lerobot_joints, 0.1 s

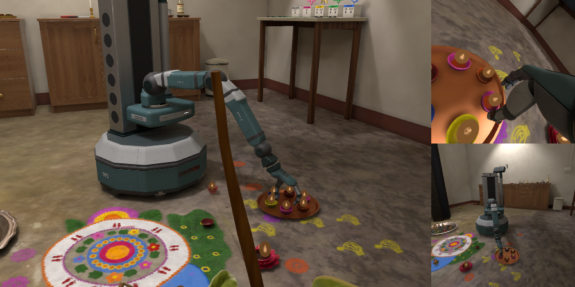R joints -10 76 69 -2 0, 731 132 74, 0 0 -100, 99 17 0, 68, tips 15 5 124, 21 88 125, 4 88 125. Torso joints 25. Base. Camera 1453 -1146 815, -63 71 -32, 75 66 0
{"j1.pos": -9.9, "j2.pos": 76.2, "j3.pos": 69.3, "j4.pos": -2.4, "j5.pos": 0.0, "grip.pos": 71, "thumb_x.pos": 15.0, "thumb_y.pos": 5.4, "thumb_z.pos": 124.2, "index_x.pos": 20.9, "index_y.pos": 88.3, "index_z.pos": 125.2, "middle_x.pos": 4.2, "middle_y.pos": 88.5, "middle_z.pos": 125.4, "t1.pos": 25.2, "forward.pos": 0.0, "left.pos": 0.0, "turn_left.pos": 0.0}

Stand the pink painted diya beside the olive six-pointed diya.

{"j1.pos": -9.9, "j2.pos": 79.9, "j3.pos": 66.3, "j4.pos": -3.3, "j5.pos": 0.1, "grip.pos": 71, "thumb_x.pos": 15.1, "thumb_y.pos": 4.9, "thumb_z.pos": 124.1, "index_x.pos": 20.9, "index_y.pos": 88.3, "index_z.pos": 125.2, "middle_x.pos": 4.1, "middle_y.pos": 88.5, "middle_z.pos": 125.3, "t1.pos": 25.3, "forward.pos": 0.0, "left.pos": 0.0, "turn_left.pos": 0.0}
